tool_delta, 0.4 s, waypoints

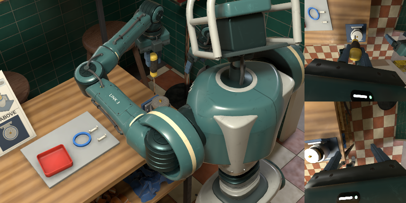R 129 978 1239, -20 96 19, 70 0 72, 90. L -37 833 1085, -2 100 8, 90 -2 44, 29. Base. Camera 1172, -3 69 72, 100 5 0

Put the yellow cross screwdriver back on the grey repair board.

R500500500 L493370520490547505471 B500500500
